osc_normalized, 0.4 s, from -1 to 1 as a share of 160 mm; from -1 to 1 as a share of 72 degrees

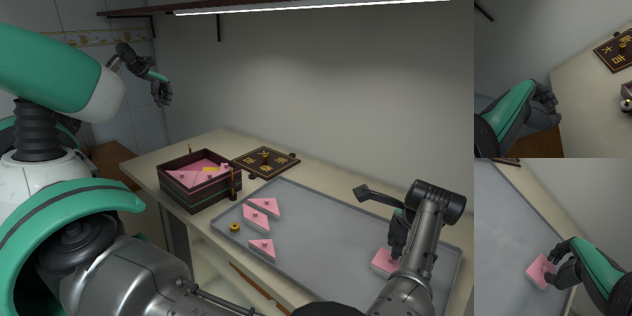R 584 -434 70, -1 0 -100, 95 31 -1, 23, tips 15 28 124, 24 66 125, 6 66 125, -10 40 66, -22 39 59. L 528 430 245, 1 -1 -100, -98 -18 -1, 18, tips 15 -30 124, 21 -63 125, 4 -63 125, -12 -64 121, -28 -65 109. Base. Camera 37 -533 529, 59 66 -46, 73 -68 -3

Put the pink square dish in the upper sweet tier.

[-0.003, 0.005, -0.109, 0.002, -0.007, 0.000, 0.54, 0.000, 0.010, 0.000, 0.000, -0.010, 0.000, 0.000, 0.000, 0.000, 0.000, 0.000, 0.000, 0.000, 0.000, 0.000, 0.000, 0.000, 0.000, 0.000, 0.000, 0.000, 0.62, 0.000, 0.000, 0.000, 0.000, 0.000, 0.000, 0.000, 0.000, 0.000, 0.000, 0.000, 0.000, 0.000, 0.000, 0.000, 0.000, 0.000, 0.000]
